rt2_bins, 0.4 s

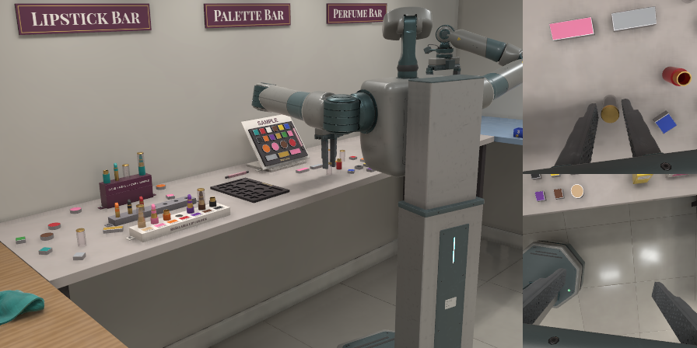R 381 -477 307, 0 0 -100, 0 -100 0, 128. L 575 -49 44, 0 0 -100, 26 -97 0, 36. Base. Camera -1314 1193 622, 87 -42 -26, -45 -89 -3

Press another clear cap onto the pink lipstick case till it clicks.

0 128 128 128 128 128 128 0 128 128 128 128 126 128 255 128 128 128
